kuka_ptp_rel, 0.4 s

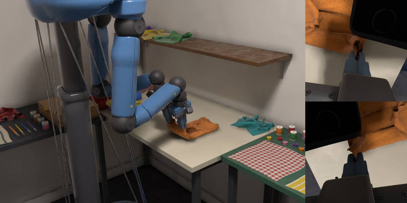R joints -20 -16 127 4 -98 -81, 346 -98 88, 17 15 -97, 96 20 20, 4. L joints -46 -11 121 -7 -100 -33, 324 1 88, 22 -6 -97, -95 -23 -20, 5. Torso joints 686. Base. Camera -340 -1443 766, 35 87 -34, 92 -39 -5

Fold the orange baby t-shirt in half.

R: PTP_REL {A1 0.77, A2 6.46, A3 -1.67, A4 -0.21, A5 -2.65, A6 -0.44}
R: GRIP(0.0)
L: PTP_REL {A1 5.64, A2 4.22, A3 -0.10, A4 -0.45, A5 -2.43, A6 -5.82}
L: GRIP(6.9)
